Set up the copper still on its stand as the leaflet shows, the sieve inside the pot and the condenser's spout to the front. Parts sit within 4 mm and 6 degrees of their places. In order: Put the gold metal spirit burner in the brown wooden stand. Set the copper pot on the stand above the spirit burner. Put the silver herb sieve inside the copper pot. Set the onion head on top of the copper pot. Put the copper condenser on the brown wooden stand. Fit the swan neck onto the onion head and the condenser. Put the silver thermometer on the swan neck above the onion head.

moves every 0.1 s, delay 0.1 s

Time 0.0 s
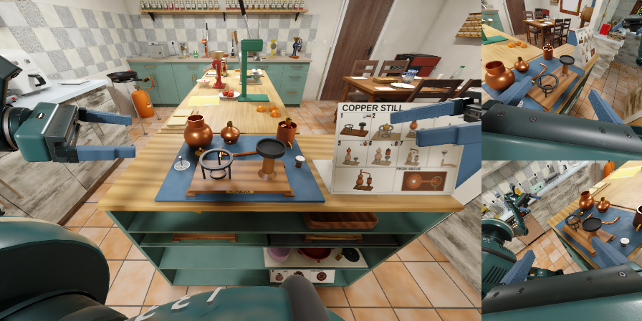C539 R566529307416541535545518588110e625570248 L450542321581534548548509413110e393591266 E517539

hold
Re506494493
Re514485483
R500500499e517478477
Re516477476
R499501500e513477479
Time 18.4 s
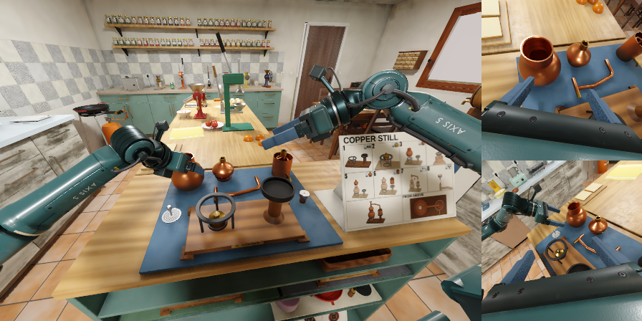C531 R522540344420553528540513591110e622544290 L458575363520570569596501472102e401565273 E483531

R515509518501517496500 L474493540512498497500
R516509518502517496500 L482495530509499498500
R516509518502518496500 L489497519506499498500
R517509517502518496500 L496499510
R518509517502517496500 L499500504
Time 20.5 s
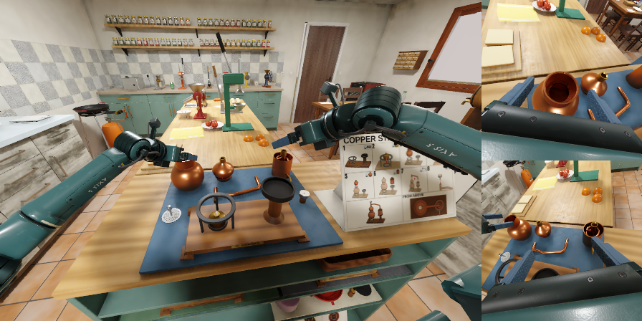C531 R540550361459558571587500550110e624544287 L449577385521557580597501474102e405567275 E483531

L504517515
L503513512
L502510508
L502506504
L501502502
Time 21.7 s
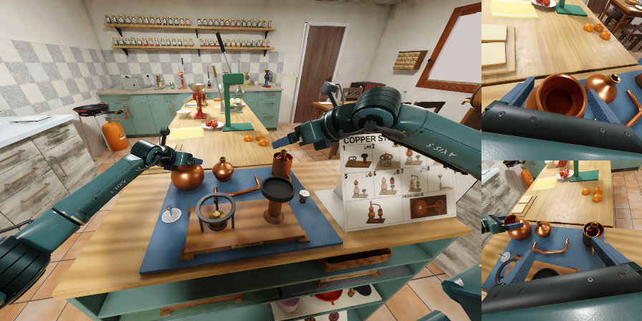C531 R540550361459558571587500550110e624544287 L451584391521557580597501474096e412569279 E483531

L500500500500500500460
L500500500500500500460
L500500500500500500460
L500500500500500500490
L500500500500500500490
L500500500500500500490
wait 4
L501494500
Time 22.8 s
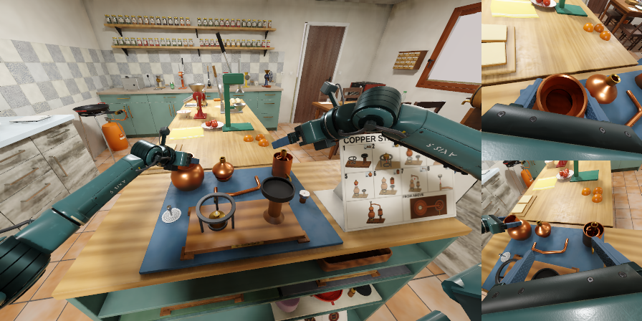C531 R540550361459558571587500550110e624544287 L451584392521556580597501474073e412569279 E483531

L501486499
L505472493500501500500
L510465486500502500500
L516463476501502500500
L521466468501503500500
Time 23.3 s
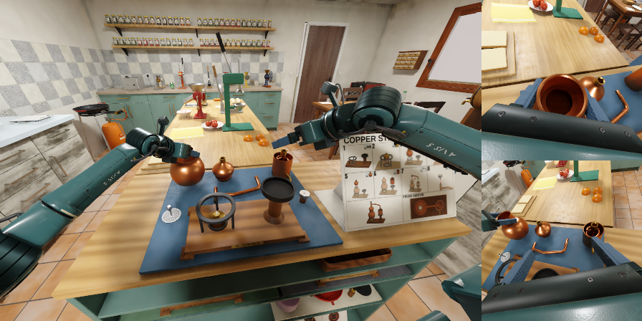C531 R540550361459558571587500550110e624544287 L454574387522557579596501473073e410565279 E483531

L525471464
L526474463500503500500
L527477462
L528480461500502499500
L529483460500502499500
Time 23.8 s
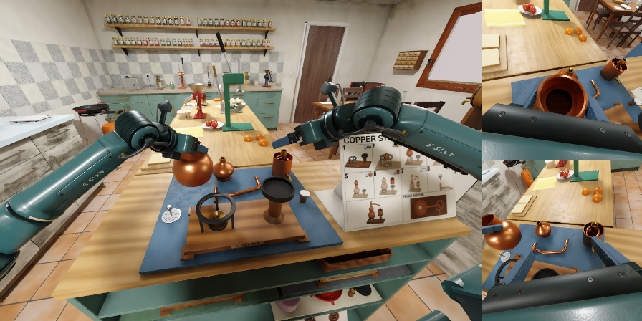C531 R540550361459558571587500550110e624544287 L468560367525557578595501468073e405562277 E483531

L529485459501502500500
L530488459
L530491460500501500500
L528497463
L523503470
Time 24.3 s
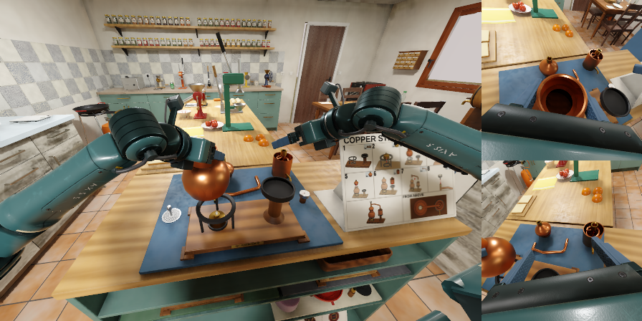C531 R540550361459558571587500550110e624544287 L483554345527557578594501466073e406561279 E483531

L513507482
L504508494
L500506499
L500503500
hold
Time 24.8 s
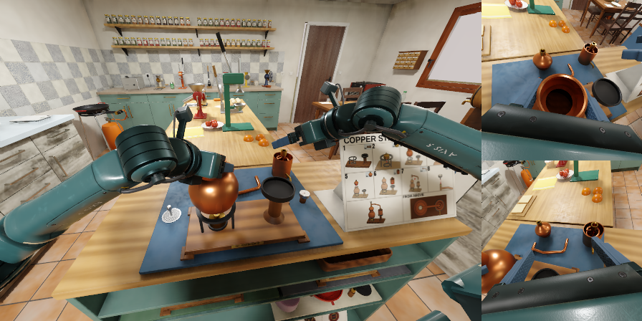C531 R540550361459558571587500550110e624544287 L488558339528557577594501466073e409563279 E483531

hold
hold
L500502499
L500506498501500500500
L500509498
L499510499
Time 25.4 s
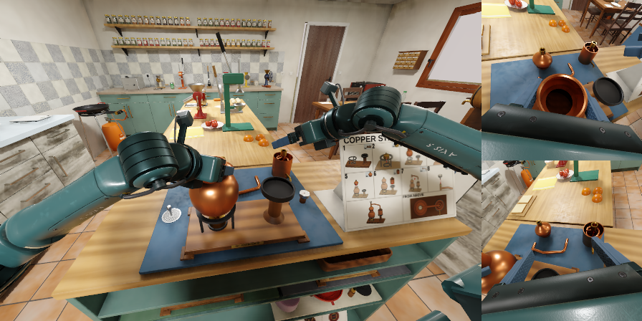C531 R540550361459558571587500550110e624544287 L488560338528556578594501466073e408564279 E483531

L500509499
L500507499
L500503500
L500502500
hold
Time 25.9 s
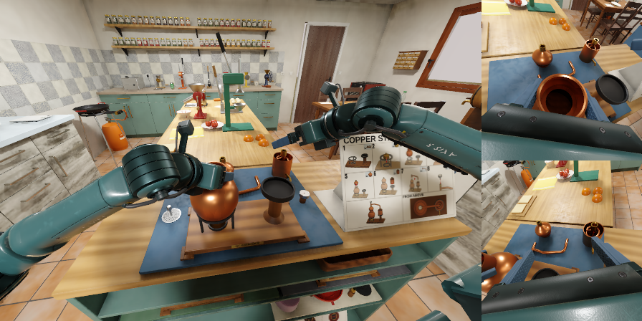C531 R540550361459558571587500550110e624544287 L488564338528556578594501466073e408567278 E483531

hold
L500502500501500500515
hold
hold
hold
R500500500
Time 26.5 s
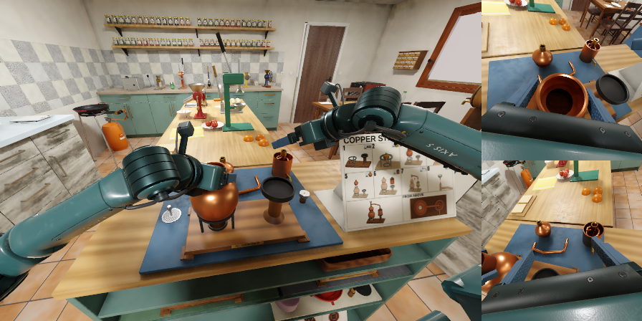C531 R540550361459558571587500550110e624544287 L488565338528556578594501466088e407567277 E483531

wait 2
L499495495
L497489490
L495484486
L493481483
L487480479499501500500
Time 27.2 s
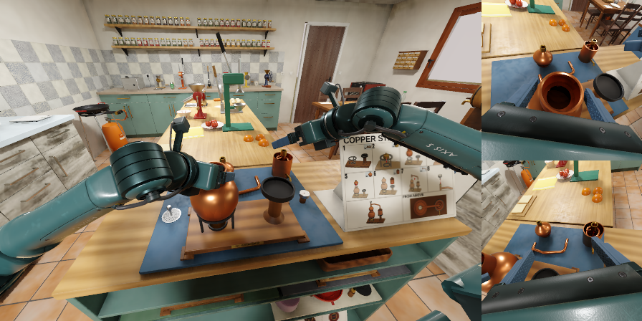C531 R540550361459558571587500550110e624544287 L487561335528556578594501466088e406565277 E483531

L480481476498502499500
L469493478497502499500
L459508483496501499500
L455521493495500500500
L457529503495498502500
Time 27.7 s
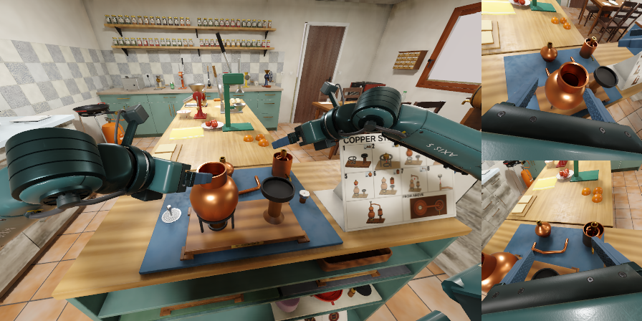C531 R540550361459558571587500550110e624544287 L473555323531558575593498464088e394564268 E483531

L462535511496497503500
L466537516497496503500
L470539520498496503500
L474540522498496502500
L478541523497497502500
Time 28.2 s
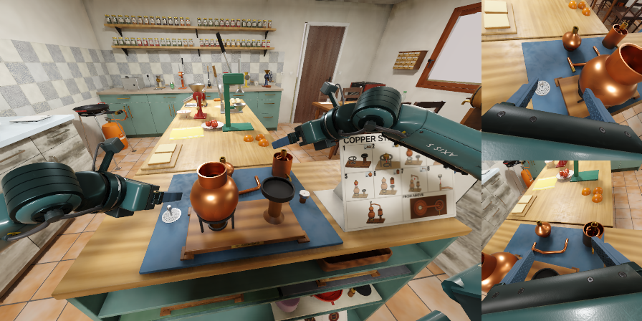C531 R540550361459558571587500550110e624544287 L453574329524564573595500469088e384572251 E483531

L482538522498497502500
L488528516499498501500
L494517509499499500500
L498509504
hold
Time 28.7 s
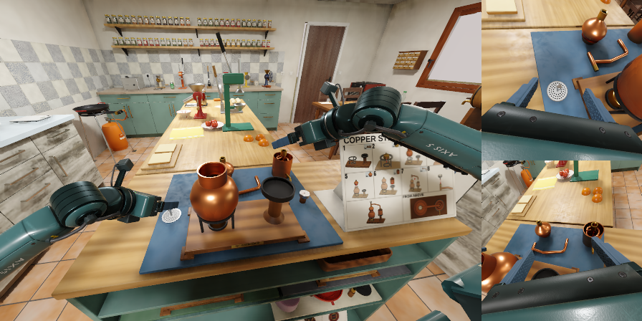C531 R540550361459558571587500550110e624544287 L445591339520568571596500473088e385577247 E483531

L500501500
L500500500
hold
hold
L501506503500500500460
L502513506500500500460
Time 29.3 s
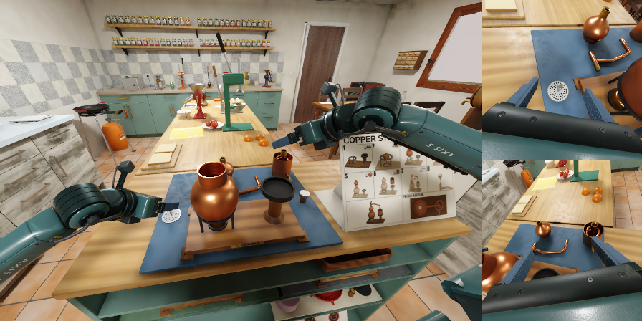C531 R540550361459558571587500550110e624544287 L444592340520568571596500473088e385578247 E483531

L503519509500500500460
L503521510500500501465
L502518509
L501514506
L501508503
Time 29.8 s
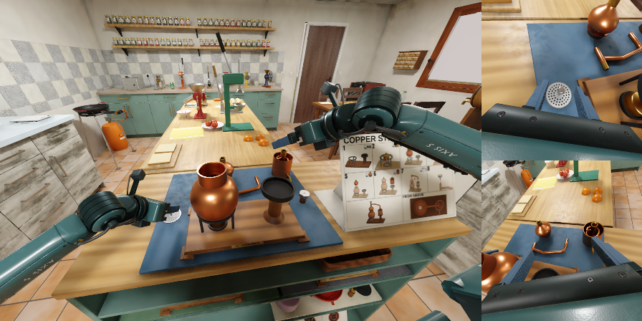C531 R540550361459558571587500550110e624544287 L446602344519568571596501473046e388582249 E483531

hold
hold
L500500500
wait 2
L500500500500500499460
L500500500500500499460
L500500500500500500463
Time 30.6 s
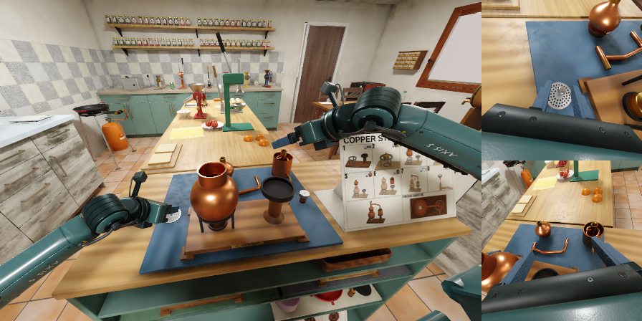C531 R540550361459558571587500550110e624544287 L446603345520568571596501473033e389583249 E483531

hold
hold
hold
hold
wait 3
L500493500
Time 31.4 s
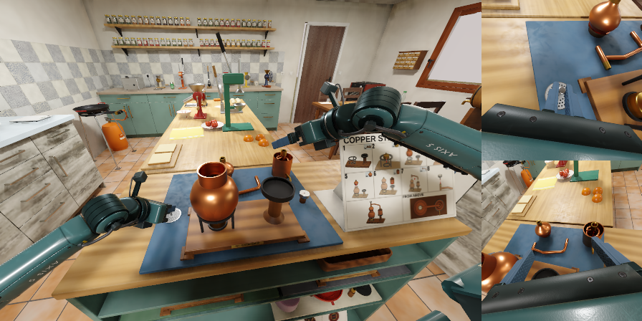C531 R540550361459558571587500550110e624544287 L446603345520568571596501473013e389583249 E483531

L500485500
L500475500e496487508
L501466500
L504457498
L507452497499501500500
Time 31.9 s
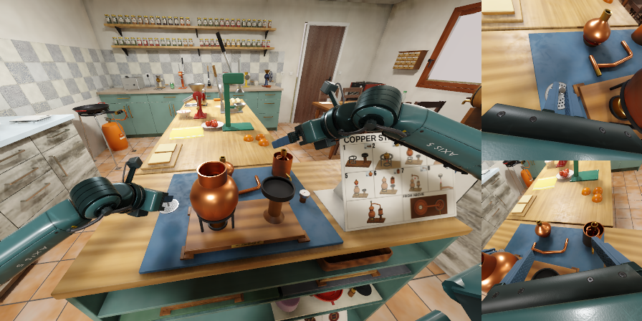C531 R540549361459558571587500550110e624544287 L446590345519568571596501473013e388577252 E483531

L509451496
L512452495500501500500
L516452494
L519454493500501500500
L524457493
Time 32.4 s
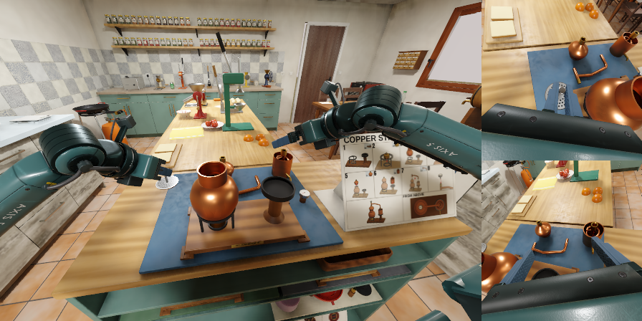C531 R540549361459558571587500550110e624544287 L453564342520568570596501472013e390566262 E483531

L528460493500502499500
L533463492
L537468491500502500500
L542475491
L544482491500502500500
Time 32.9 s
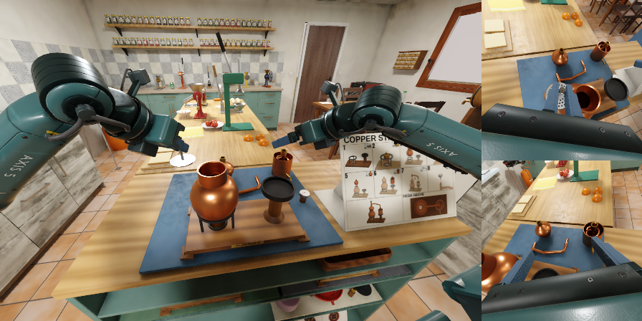C531 R540549361459558571587500550110e624544287 L470544337522568570595501469013e400553276 E483531

L541494492500502500500
L533505494500502500500
L518509497
L506509499
L500507500
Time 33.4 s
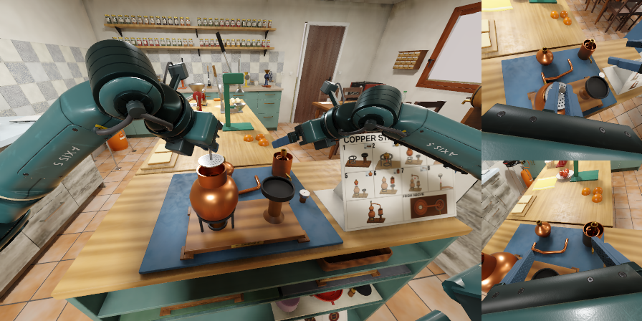C531 R540549361459558571587500550110e624544287 L487543334524568569594501466013e412548284 E483531

hold
hold
hold
hold
L499506500500500501500
L499511500500500502500
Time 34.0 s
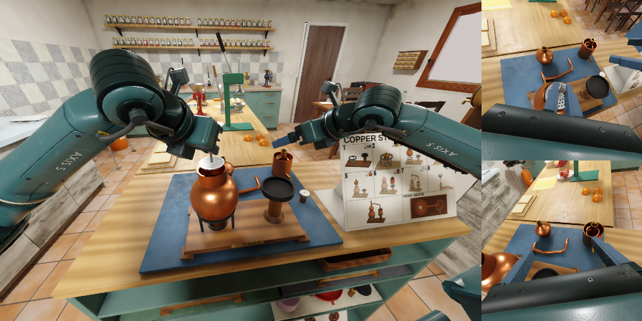C531 R540549361459558571587500550110e624544287 L487545334524568569594501466013e412549283 E483531

L500514500
L500515501
L500516501
L500516500
L500514500
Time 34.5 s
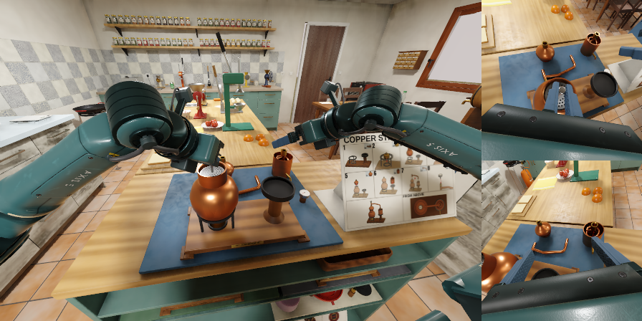C531 R540549361459558571587500550110e624544287 L487553335523569569594502466013e410553282 E483531

L500511500
L500506500
L500503500
hold
hold
L500503500499500501520
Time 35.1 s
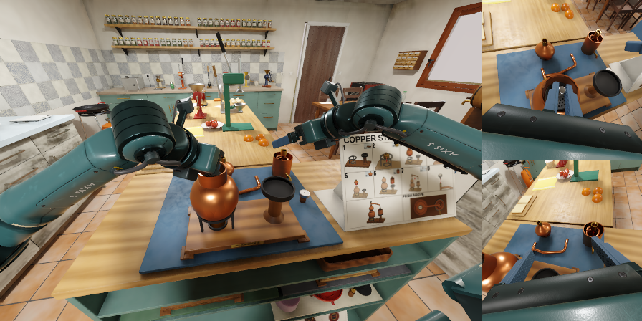C531 R540549361459558571587500550110e624544287 L487557335524568569594502466012e409556282 E483531

hold
hold
hold
hold
hold
hold
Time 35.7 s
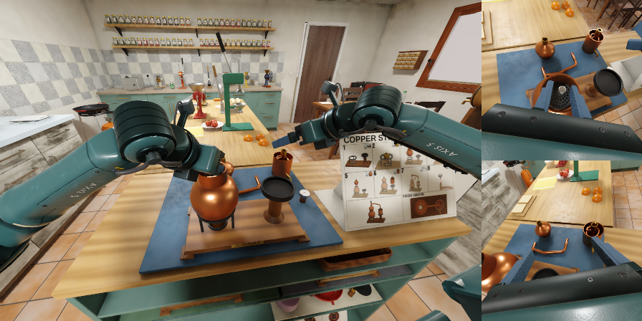C531 R540549361459558571587500550110e624544287 L487557334523569569594503466032e410556282 E483531

hold
R494503505500499500460 L499492498
R486508511500497500460e491500513 L498484495
R474514518499495500460e486501523 L498477494502502499500
R465518524499493500460e478504531 L496473492504504498500
R460521528500492500462e474508532 L490469487506509496500
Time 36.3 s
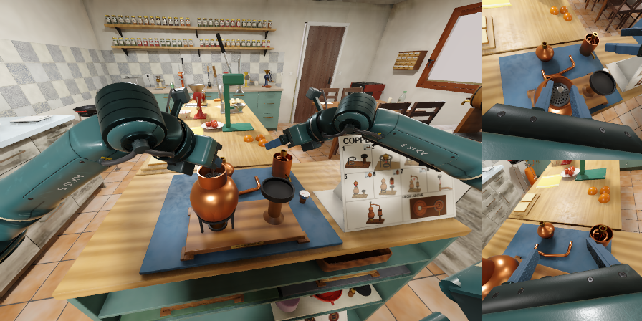C531 R532554367455559568584500555087e620545293 L486550332525567570593503464032e409553282 E483531

R459521529500492500500 L484466482508513493500
R458521528500493500500 L478464478510514492500
R458522527500493500500 L475466477511514493500
R458523527500493500500 L476466477511514493500
R458523527500493500500 L478469478510513494500
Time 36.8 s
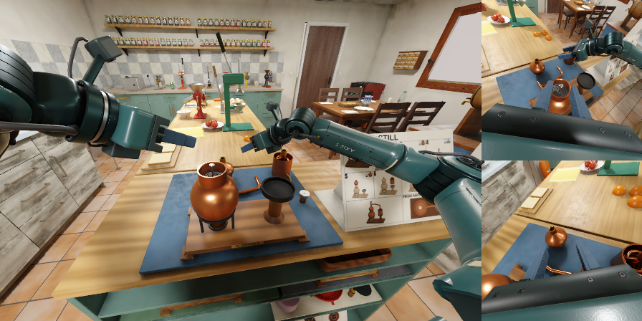C531 R509566383447560560575500566053e603549310 L476532321549551571582500443032e396554272 E483531

R459523527500494500500 L484476483507510495500
R462522525500495499500 L490485489504506497500
R471516518500496500500 L496493495502503498500
R482509511500497500500 L499497499
R492504506 L500499500
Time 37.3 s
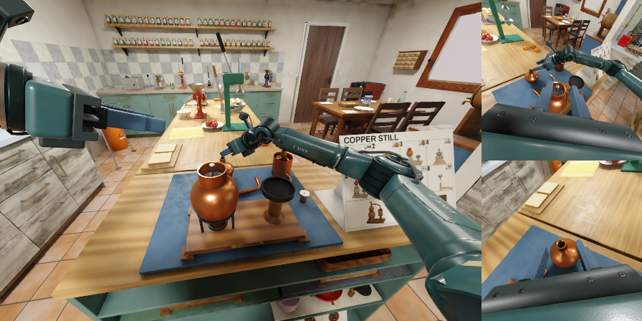C531 R490577395441561554568500574053e583554320 L469522314561540568574501433032e388557263 E483531

R497502502
hold
R500500500
hold
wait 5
R497506502
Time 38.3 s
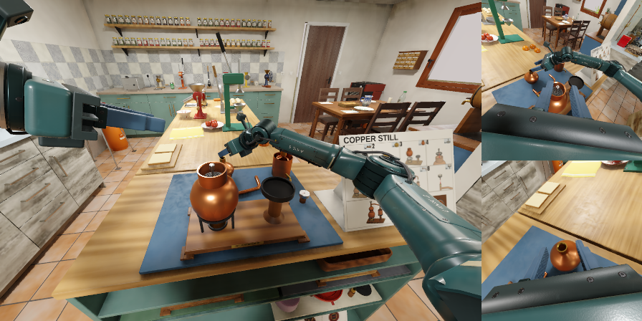C531 R489578396441561554567500574053e580555321 L469522314561540568574501433032e388557263 E483531

R493513504
R490519506e489504503
R489521508
R490518508
R493515506
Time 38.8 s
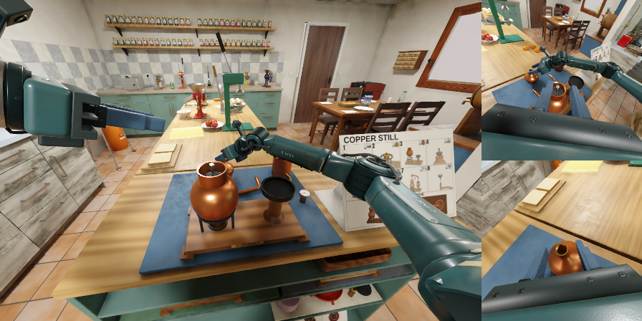C531 R484586399441561553567500574053e576557322 L469522314561540568574501433032e388557263 E483531

R497508503
R499503501
hold
hold
R500500500500500500460
R500500500500500500460
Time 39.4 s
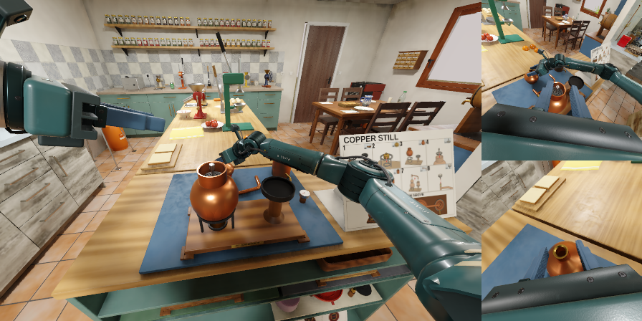C531 R483589400441561554567500574053e573559322 L469522314561540568574501433032e388557263 E483531

R500500500500500500460
R500500500500500500460
R500500500500500500465
hold
hold
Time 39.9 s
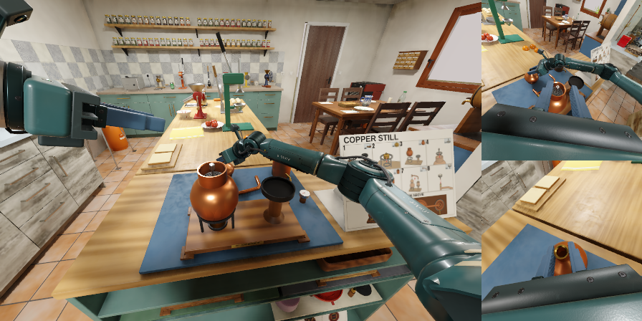C531 R483589400441561554567500574025e573559322 L469522314561540568574501433032e388557263 E483531

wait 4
R500493500
R500484500
R500469496
R500459490
R500452483
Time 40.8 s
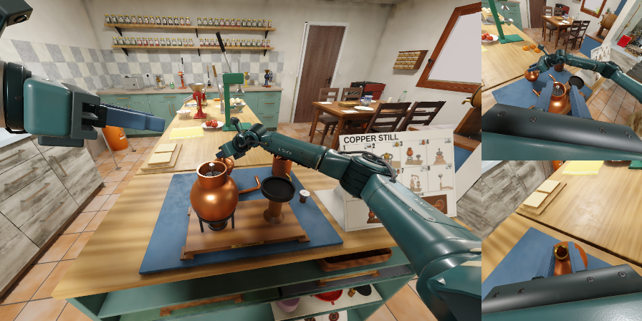C531 R483580399441561554567500574025e573556323 L469522314561540568574500433032e388557263 E483531

R500451476
R501453471
R501456467
R500458465
R500460462
